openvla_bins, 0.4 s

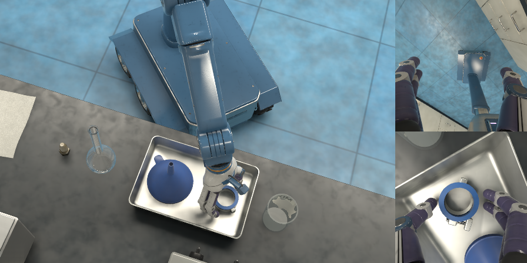R 65 162 1329, 12 61 79, -68 62 -38, 76, tips 0 -49 146, 12 43 147, -12 45 147. L 500 -352 1184, -6 41 91, -89 40 -24, 126, tips 0 75 145, 12 -74 147, -12 -74 147. Camera 1295, 6 -41 -91

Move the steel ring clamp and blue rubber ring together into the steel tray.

129 121 113 128 128 128 172 128 128 128 128 128 128 128 124 128 128 128 128 128 128 128 255 128 128 128 128 128 128 128 128 128
